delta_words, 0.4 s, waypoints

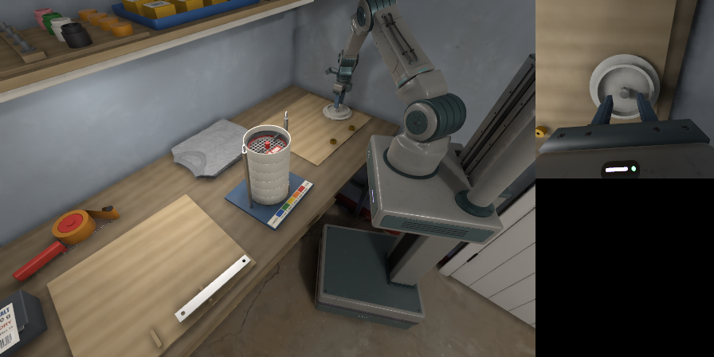R 347 671 1157, 0 100 -2, 61 1 79, 42. Base. Camera 736, -2 73 69, 100 3 0

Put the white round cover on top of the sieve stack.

R down 31 near 1 tipaway 0 B500500500
